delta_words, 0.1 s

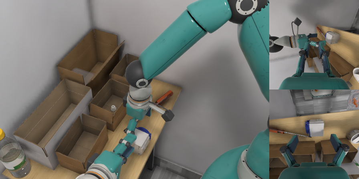R 7 715 499, 0 100 1, -49 1 -87, 96. L -22 627 381, 44 35 83, -17 94 -30, 29. Camera 823, -1 74 68, 100 1 0

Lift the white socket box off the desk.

R right 1 down 4 L right 0
